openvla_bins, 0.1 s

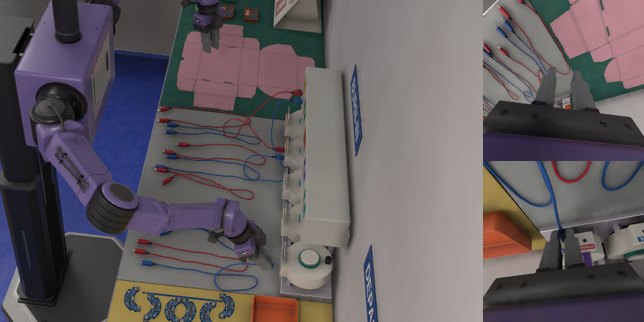R 63 268 1839, 49 65 58, 7 -69 72, 11. L -98 -367 2223, 3 79 61, 69 -46 56, 26. Base. Camera 2329, 9 -71 -70

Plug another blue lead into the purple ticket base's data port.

133 129 129 128 128 128 0 128 128 128 128 128 128 70 128 128 128
